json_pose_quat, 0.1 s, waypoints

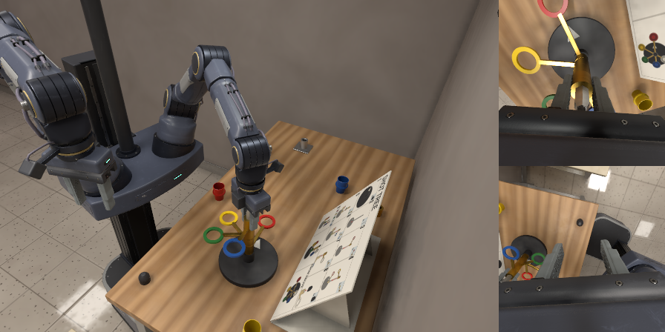R 422 -300 359, 0 0 -100, -87 -50 0, 54. L 575 -1 173, 1 0 -100, 96 -26 1, 27. Base. Camera 956 -454 816, -51 60 -61, 75 66 2
{"right": {"position": [0.422, -0.300, 0.359], "rotation": [0.000, -0.865, 0.502, 0.001], "gripper": 0.054}, "left": {"position": [0.575, -0.001, 0.173], "rotation": [0.004, 0.795, 0.607, 0.004], "gripper": 0.027}, "base": [0.000, 0.000, 0.000]}

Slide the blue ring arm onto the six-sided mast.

{"right": {"rotation": [-0.001, -0.864, 0.504, -0.005]}, "left": {"rotation": [0.002, 0.795, 0.606, 0.001], "gripper": 0.054}}
